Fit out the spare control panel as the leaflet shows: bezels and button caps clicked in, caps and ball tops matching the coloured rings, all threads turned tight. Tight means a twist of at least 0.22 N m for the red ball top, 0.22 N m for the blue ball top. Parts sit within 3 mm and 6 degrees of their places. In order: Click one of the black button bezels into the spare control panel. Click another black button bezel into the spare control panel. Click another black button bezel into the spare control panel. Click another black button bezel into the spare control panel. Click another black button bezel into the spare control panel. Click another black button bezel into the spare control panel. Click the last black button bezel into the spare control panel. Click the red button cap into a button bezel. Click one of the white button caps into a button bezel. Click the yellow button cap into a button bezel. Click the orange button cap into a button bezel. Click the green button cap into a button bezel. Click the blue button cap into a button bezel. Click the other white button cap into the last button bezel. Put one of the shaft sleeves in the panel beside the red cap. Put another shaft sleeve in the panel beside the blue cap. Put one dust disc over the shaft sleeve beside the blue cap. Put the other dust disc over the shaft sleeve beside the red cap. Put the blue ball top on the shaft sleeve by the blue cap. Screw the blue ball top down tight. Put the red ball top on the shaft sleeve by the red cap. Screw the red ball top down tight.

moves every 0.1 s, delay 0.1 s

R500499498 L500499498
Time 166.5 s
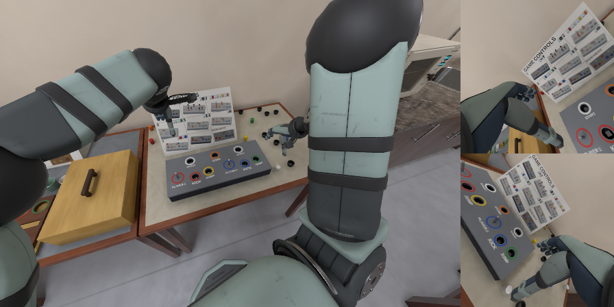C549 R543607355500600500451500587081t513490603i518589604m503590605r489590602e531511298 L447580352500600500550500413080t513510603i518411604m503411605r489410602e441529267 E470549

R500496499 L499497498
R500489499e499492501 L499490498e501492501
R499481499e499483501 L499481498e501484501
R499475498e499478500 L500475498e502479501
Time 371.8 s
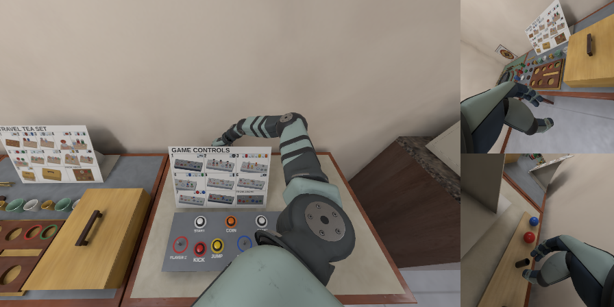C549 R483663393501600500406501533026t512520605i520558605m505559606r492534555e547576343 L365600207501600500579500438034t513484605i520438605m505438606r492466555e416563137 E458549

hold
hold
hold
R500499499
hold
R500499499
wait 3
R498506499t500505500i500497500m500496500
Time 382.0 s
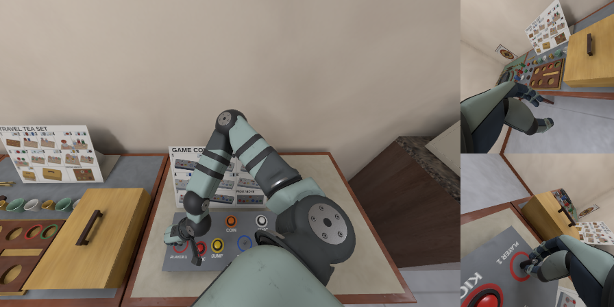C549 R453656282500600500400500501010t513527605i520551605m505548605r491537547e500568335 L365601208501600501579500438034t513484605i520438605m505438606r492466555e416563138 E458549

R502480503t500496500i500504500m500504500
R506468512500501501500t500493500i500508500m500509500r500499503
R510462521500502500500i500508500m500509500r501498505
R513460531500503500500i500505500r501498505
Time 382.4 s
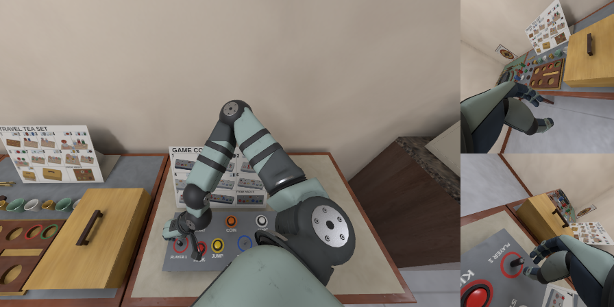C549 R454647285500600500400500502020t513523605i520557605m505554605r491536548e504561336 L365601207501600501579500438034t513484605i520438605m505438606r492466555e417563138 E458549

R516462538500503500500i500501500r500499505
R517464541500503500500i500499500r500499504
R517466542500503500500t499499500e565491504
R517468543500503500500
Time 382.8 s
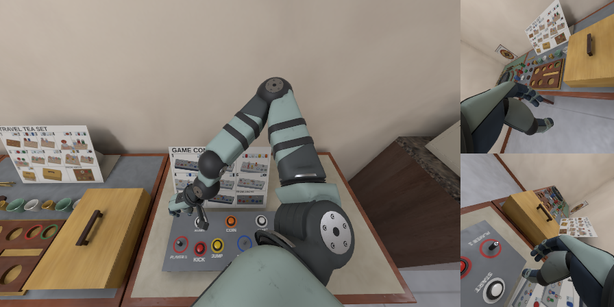C549 R460629303500600499400500507026t513520605i520559605m505559605r492534555e533548340 L365601207501600501579500438034t513484605i520438605m505438606r492466555e416563138 E458549

R517469544500503500500
R517470545
R518471546500502500500
R519473546500503500500
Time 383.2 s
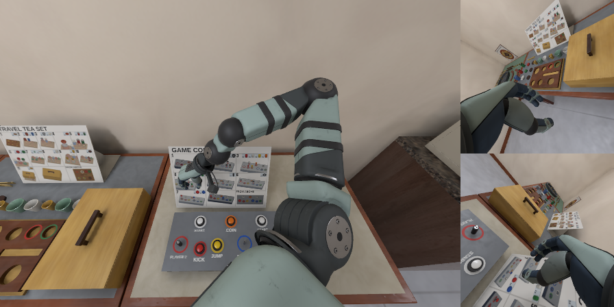C549 R467616322499600499401499511026t512520605i520559605m505559605r492534555e556549337 L365601207501600501579500438034t513484605i520438605m505438606r492466555e416563138 E458549

R520475547500503499500
R520477548500503499500
R520480548500503500500
R521482550501503500500
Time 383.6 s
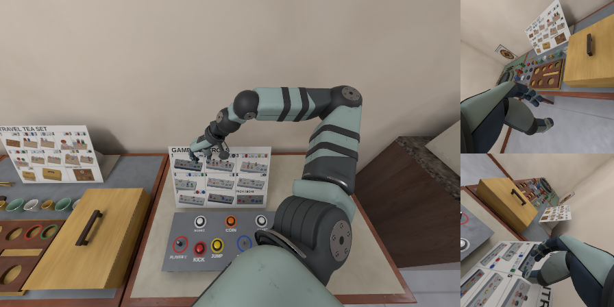C549 R476607343499600498401500515026t512520605i520559605m505559605r492534555e567552334 L365601207501600501579500438034t513484605i520438605m505438606r492466555e416563138 E458549

R521486550501503500500
R522491550500503500500
R523497551500503500500
R523505550501503499500e497504503
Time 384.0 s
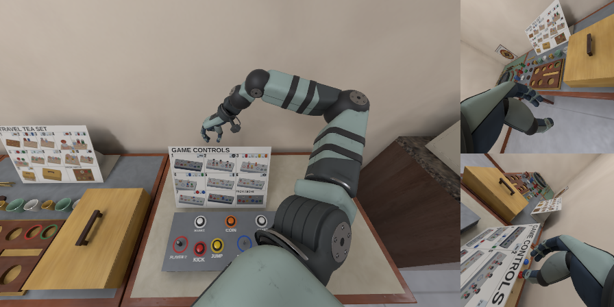C549 R483603361499600498402499518026t512520605i520559605m505559605r492534555e570553333 L365601207501600501579500438034t513484605i520438605m505438606r492466555e416563138 E458549

R523513547501503499500e495507505
R522524543500503500500
R519533538500503500500
R517542531501503500500
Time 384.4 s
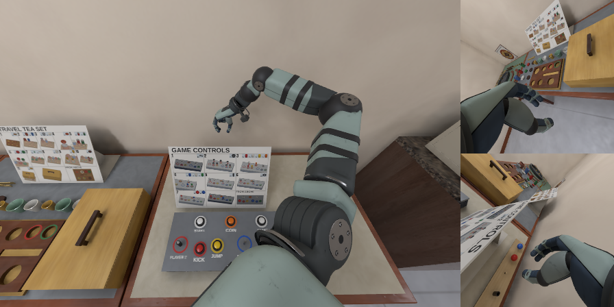C549 R494613383500600498403500523026t512520605i520559605m505559605r492534555e567557335 L365601207501600500579500438034t513484605i520438605m505438606r492466555e416563138 E458549

R514548524501503500500
R512552517501503500500
R508553512501503500500
R506554508500503500500
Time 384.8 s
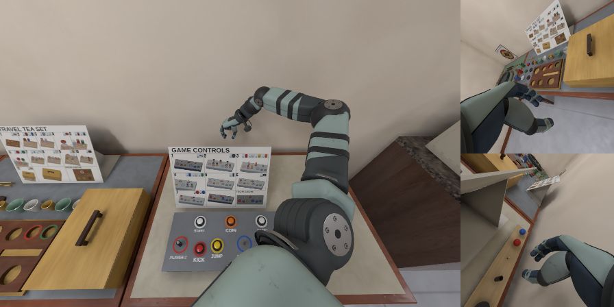C549 R499631390501600499404501526026t512520605i520559605m505559605r492534555e566562336 L365601207501600500579500438034t513484605i520438605m505438606r492466555e416563137 E458549

R505554505500503500500
R503553503501503501500
R502547502501503501500
R502537500
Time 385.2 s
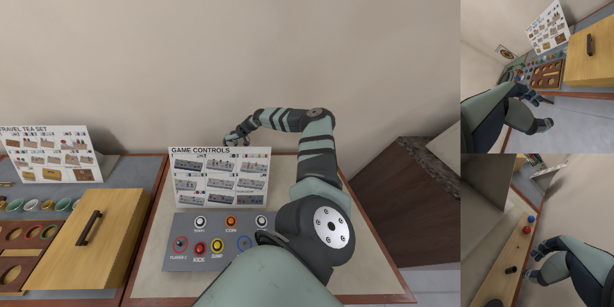C549 R500654393501600499405501530026t512520605i520559605m505559605r492534555e562569339 L365601207501600500579500438034t513484605i520438605m505438606r492466555e416563137 E458549

R501525499500501500500
R501512499
R500503499
hold
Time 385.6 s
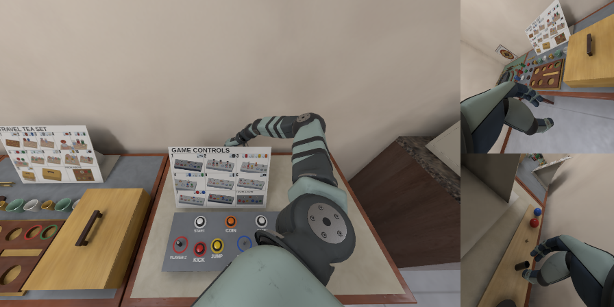C549 R501664393501600499405501532026t512520605i520559605m505559605r492534555e558575341 L365601207501600500579500438034t513484605i520438605m505438606r492466555e416563137 E458549

hold
hold
R501505499t500503500m500499500
R500511499t500506500i500496500m500496500
R500513499t500507500i500495500m500495500
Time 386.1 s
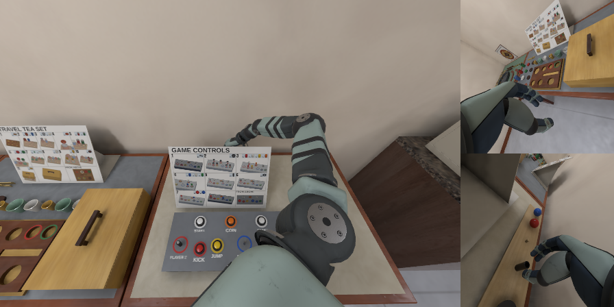C549 R501665393501600499405501532025t512521605i520559605m505558605r492534555e557576341 L365601207501600500579500438034t513484605i520438605m505438606r492466555e416563138 E458549

R500510500t500506500i500495500m500495500
R501505499t500506500i500495500m500495500
R501501499t500506500i500495500m500495500
Rt500506500i500495500m500495500
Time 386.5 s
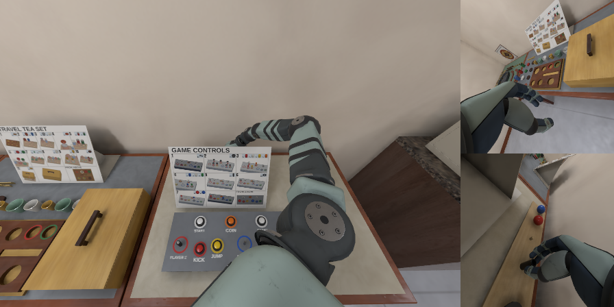C549 R501669393501600499405501532011t512528605i520552605m505552605r492534555e556577341 L365601207501600500579500438034t513484605i520438605m505438606r492466555e416563137 E458549

Rt500501499i500495500m500499500
Rt501508497i499498499m500497498
Rt501514495i499496498m500495497r500500498
Rt502519493i498494497m499493496
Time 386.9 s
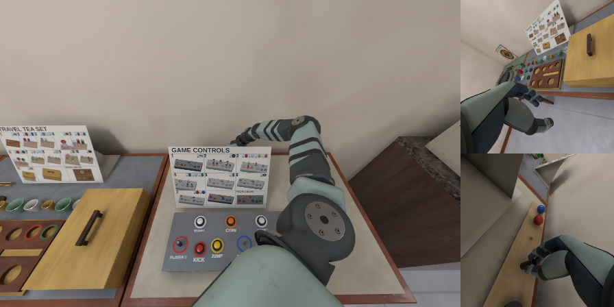C549 R501669393501600499405501532008t513530605i520550606m505550605r492534555e556578341 L365601207501600500579500438034t513484605i520438605m505438606r492466555e416563138 E458549

Rr500500497
Rt502516494i498492497
Rm500493497r500500498
R500499499i499491497r500500498
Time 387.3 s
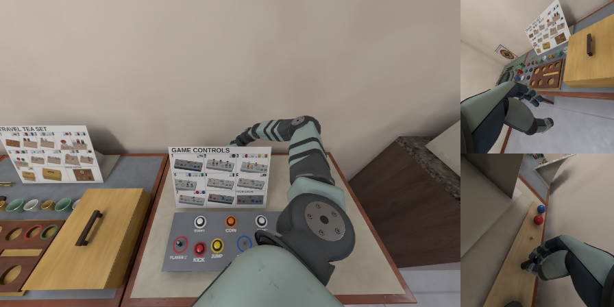C549 R501669393501600499405501532006t513532604i520551605m504550605r492534552e556578341 L365601207501600500579500438034t513484605i520438605m505438606r492466555e416563138 E458549

hold
Rr500500498
hold
Rr500501498
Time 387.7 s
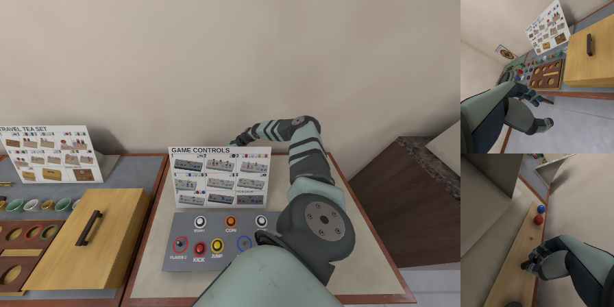C549 R501669393501600499405501532006t512532604i520551605m505550605r492534550e556577341 L365601207501600500579500438034t513484605i520438605m505438606r492466555e416563138 E458549

hold
R500496499
R500491499
R501485499r500501499e507496498
R501477499
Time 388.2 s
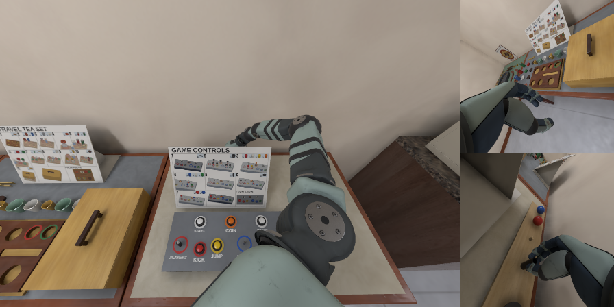C549 R501667393501600499405501532006t512532604i520551605m505550605r492535548e557577341 L365601207501600500579500438034t513484605i520438605m505438606r492466555e416563137 E458549

R501471499
R500466499
R501469499
R500475499
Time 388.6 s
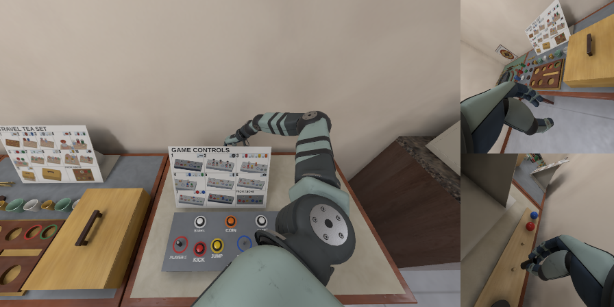C549 R500654393500600500405501532006t512532604i520551605m505550605r492536547e562570339 L365600207501600500579500438034t513484605i520438605m505438606r492466555e416563138 E458549

R500484500
hold
hold
hold
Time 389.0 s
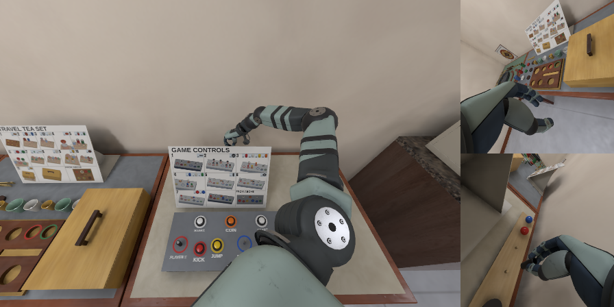C549 R500649393501600499405501532006t512532604i520551605m505550605r492536547e563569339 L365600207501600500579500438034t513484605i520438605m505438606r492466555e416563138 E458549

R501499499 B498497501
B491489501
B481478502
B472467502
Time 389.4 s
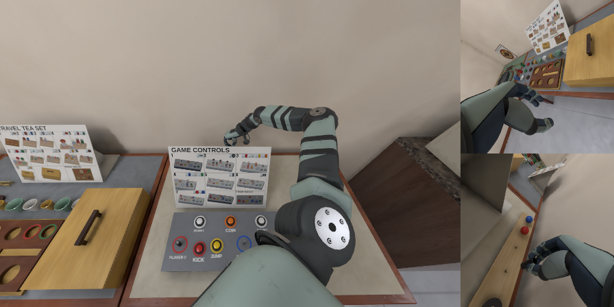C549 R501649393501600499405501532006t512532604i520551605m505550605r492536547e565569339 L366601207501600500579499438034t513484605i520438605m505438606r492466555e418563138 E458549

B465459503
B462455503
B462455503
B465459503
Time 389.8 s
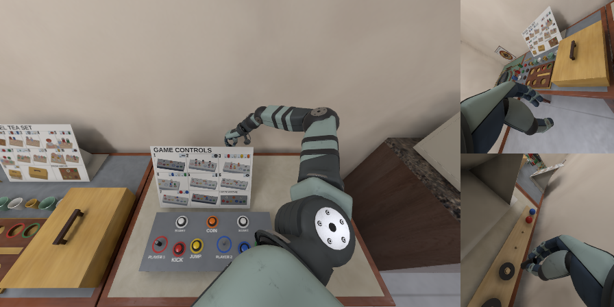C549 R501649393500600499405500532006t512532604i520551605m505550605r492536547e565569339 L365600207500600501579500438034t513484605i520438605m505438606r492466555e418563138 E458549

B471467503
Rt501515495i498491497r500501499 B480477502
B491489500
hold
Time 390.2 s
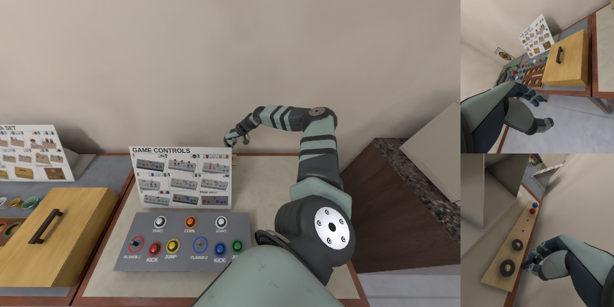C549 R499649393500600499405500532006t512532604i520550605m505550605r492536547e561569339 L364600207500600500579500438034t513484605i520438605m505438606r492466555e414563138 E458549

hold
hold
hold
hold
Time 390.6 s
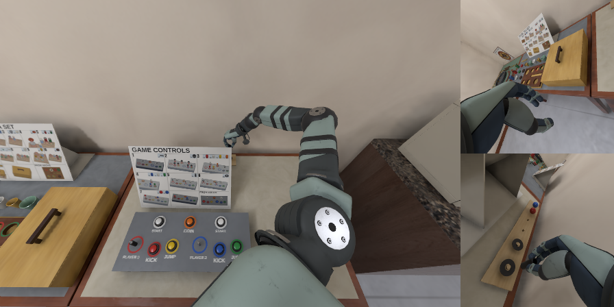C549 R501649393501600499405501532006t511532605i520550605m505550605r492537546e564569339 L365601208501600500579499438034t513484605i520438605m505438606r492466555e417563138 E458549

hold
hold
Rt503515494
hold
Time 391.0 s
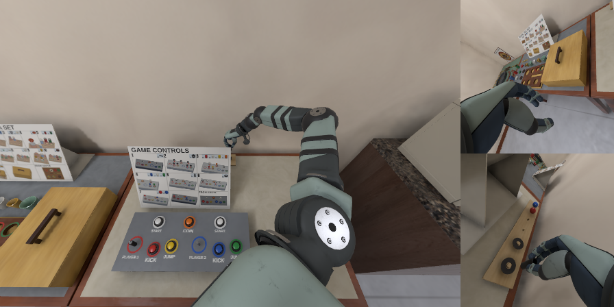C549 R500649393501600499405501532006t511532605i520550605m505550605r492537546e562569339 L365600207501600500579500438034t513484605i520438605m505438606r492466555e415563138 E458549

hold
R501486498500497500500
R501472498500494500500
R500458495500492500500
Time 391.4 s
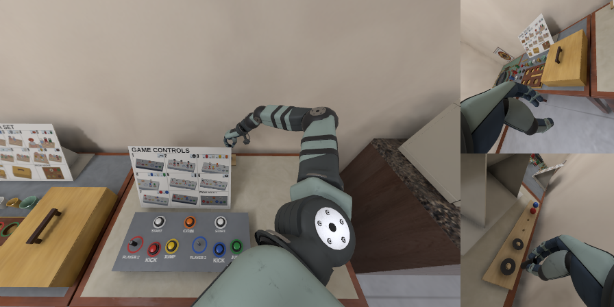C549 R500647393501600499405501530006t512532604i520550605m505550605r492537546e563568338 L365600207501600500579500438034t513484605i520438605m505438606r492466555e416563137 E458549

R499450492500490500500
R497445488500488500500
R496446483500488500500i498490496
R495448477500488500500
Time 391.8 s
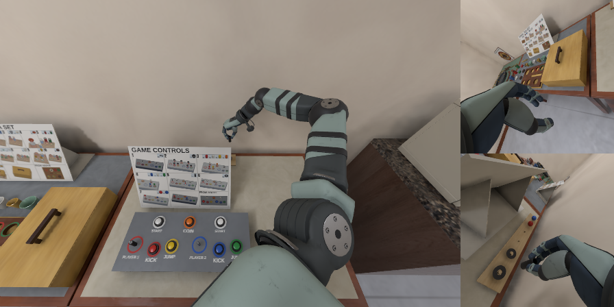C549 R499624389500600500401500514006t512532604i520550605m505550605r492537546e565558336 L365600207501600500579500438034t513484605i520438605m505438606r492466555e416563138 E458549

R494452471500488500500
R492457464499488500500e504487494
R490464459499488499500
R489472453500488499500
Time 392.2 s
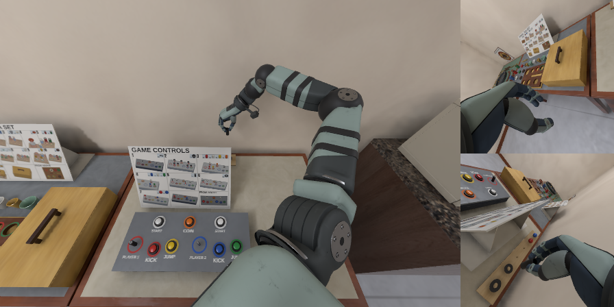C549 R495605377500600499400500497006t512531604i520550605m505550605r492537546e567552333 L365600207501600500579500438034t513484605i520438605m505438606r492466555e416563138 E458549

R487479449500488500500
R487489447499489500500
R487496446499489500500
R487503446499488500500
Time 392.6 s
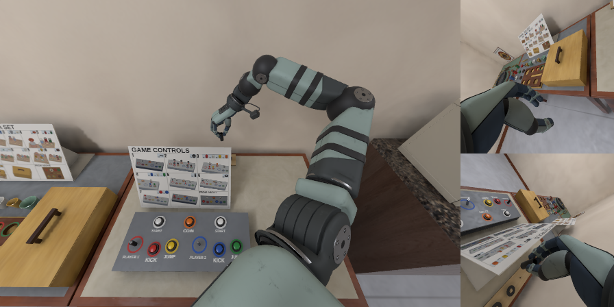C549 R489598355501600499402501480006t512531604i520550605m505550605r492537546e571551331 L365600207501600500579500438034t513484605i520438605m505438606r492466555e416563138 E458549

R487508446500488501500
R487514447500488501500
R488518449499488501500
R488521449499488500500t504515495m500494498
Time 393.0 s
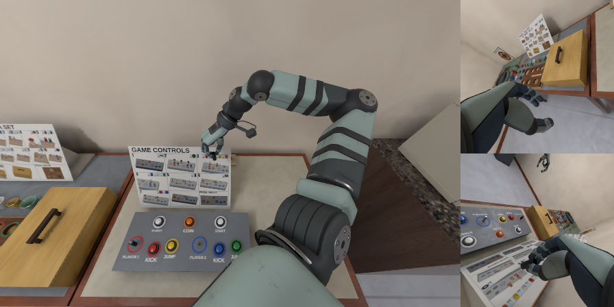C549 R483602333500600500407500463006t512531604i520550605m505550605r492537546e571552331 L365600207501600500579500438034t513484605i520438605m505438606r492466555e416563138 E458549

R489524450499488500500
R489526452500488501500e481500509
R489529453500488501500
R489531455499489501500
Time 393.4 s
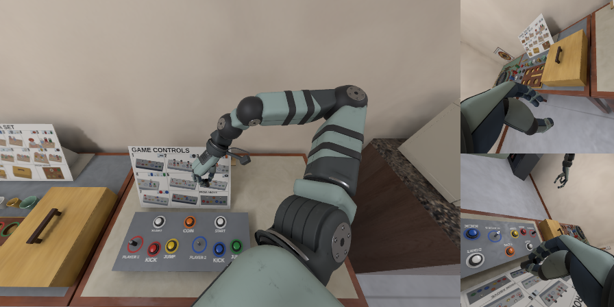C549 R478613312500600500415500447006t513531605i520550605m505549605r492537546e563551335 L365600207501600500579500438034t513484605i520438605m505438606r492466555e416563138 E458549

R490532457499489500500
R490534457500488500500
R490536459500488501500
R492537463500489501500
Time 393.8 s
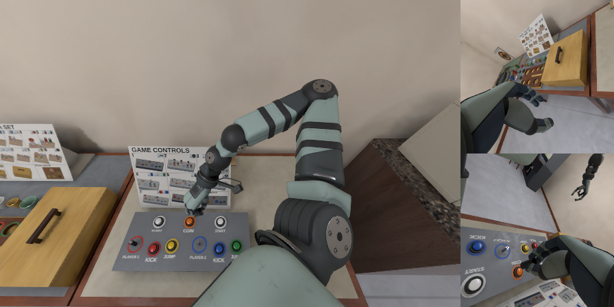C549 R473627294501600499425500434006t513531605i520550605m505549605r492537546e544550340 L365600207501600500579500438034t513484605i520438605m505438606r492466555e416563138 E458549

R493536468500490501500
R495531476500492501500e463522505
R498524485500494500500
R500513494
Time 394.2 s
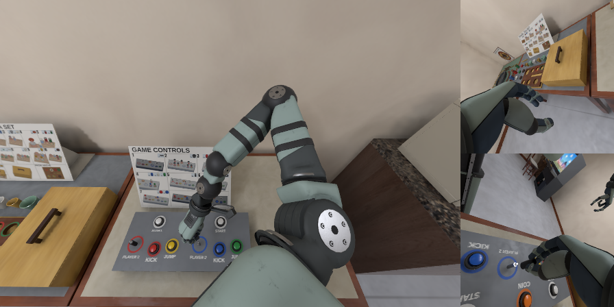C549 R470641281501600500435500424006t513531605i520550605m505549605r492537546e528558342 L365600207501600500579500438034t513484605i520438605m505438606r492466555e416563138 E458549

R501504499500499501500
R502500500
hold
hold
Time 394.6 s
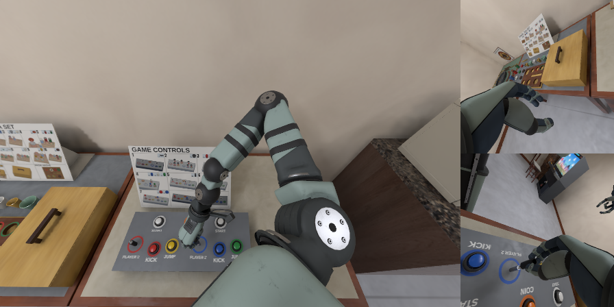C549 R470643281500600500436500423006t513531605i520550605m505549605r492537546e527559342 L365600207501600501579500438034t513484605i520438605m505438606r492466555e416563138 E458549

hold
hold
R502500501
hold
hold
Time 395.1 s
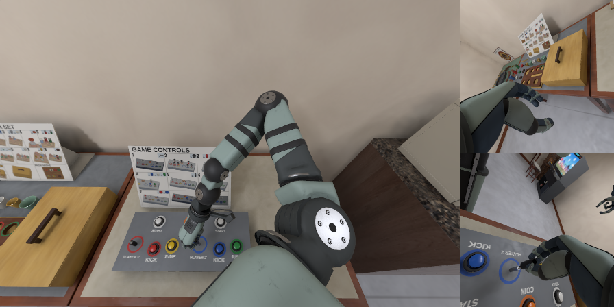C549 R470643281500600500436500423006t513531605i520550605m505549605r492537546e528559343 L365600207501600501579500438034t513484605i520438605m505438606r492466555e416563138 E458549

hold
hold
R501501500
R501502501500499500500
R501504501500497500500
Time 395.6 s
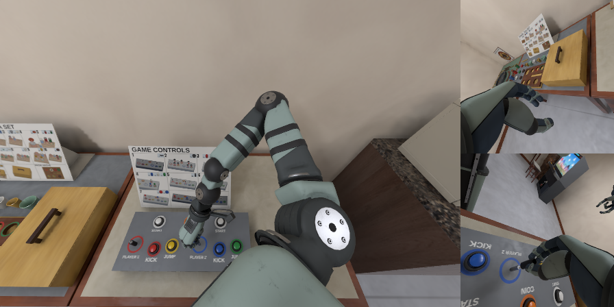C549 R470644281500600500436500423006t513531605i520550605m505549605r492537546e527559343 L365600207501600501579500438034t513484605i520438605m505438606r492466555e416563138 E458549

R501505500500495500500
R501505499500494500500t502516494
R501504500500490500500
R501504500500485500500
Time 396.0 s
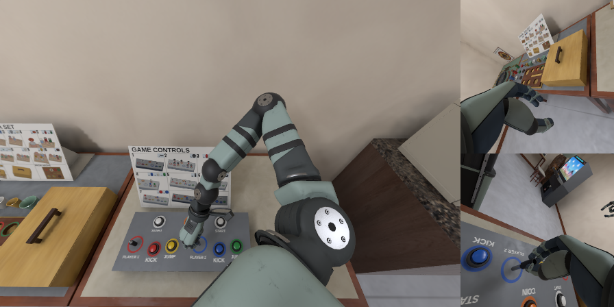C549 R470646281500600500444500417006t512531605i520550605m505549605r492537546e525560342 L365600207501600501579500438034t513484605i520438605m505438606r492466555e416563138 E458549

R501504500500482500500
R501503500500481500500
R501503500500481500500
R501503500500482500500
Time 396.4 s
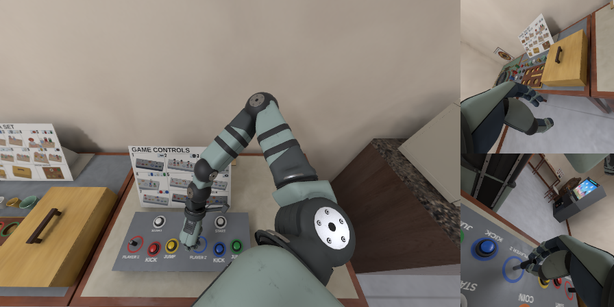C549 R470648281500600500469500405006t512531605i520550605m505549605r492537546e519559341 L365600207501600501579500438034t513484605i520438605m505438606r492466555e416563138 E458549

R501504500500485500500
R501505500500490500500
R502505500500493500500
R502505500
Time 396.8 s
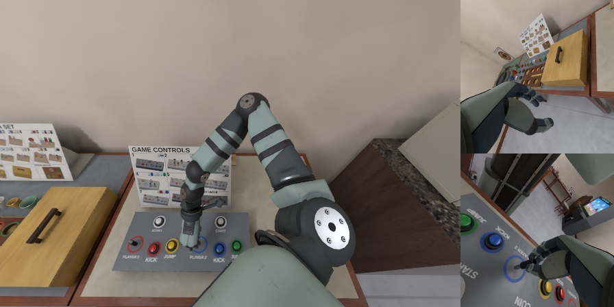C549 R470649281501600500484500401006t512531605i520550605m505549605r492537546e514558340 L365600207501600501579500438034t513484605i520438605m505438606r492466555e416563138 E458549

R501506500
R501506500
R502506500
R502505499
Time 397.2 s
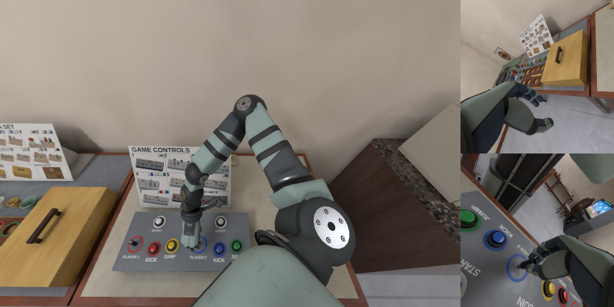C549 R470652281501600500486500401006t512531605i520550605m505549605r492537546e513560339 L365600207501600501579500438034t513484605i520438605m505438606r492466555e416563138 E458549

R501505499e499507501
R501506500
R501506500
R501505499
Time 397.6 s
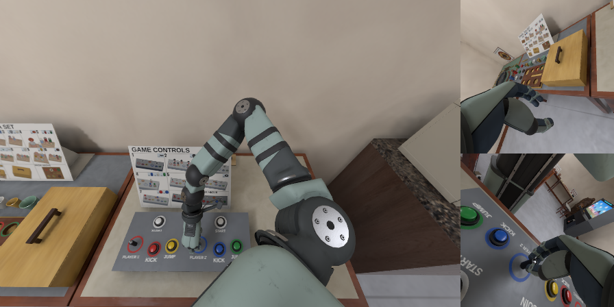C549 R470654281501600500486500401006t512531605i520549605m505549605r492537546e512562340 L365600207501600500579500438034t513484605i520438605m505438606r492466555e416563138 E458549

R501503499
hold
hold
R501501499t503514495i498492497m500495498
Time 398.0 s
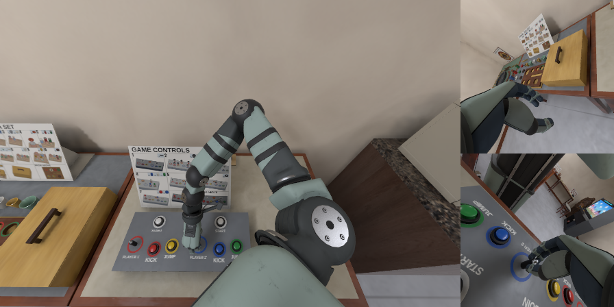C549 R470656281501600500486500401006t512531605i520549605m505549605r492537546e512563340 L365600207501600501579500438034t513484605i520438605m505438606r492466555e416563138 E458549

Rt501506498i499497499m500498499
Rt499500500i500501500m500501500
R501499500t499500500
R501492500t500500499i500501500m500501500
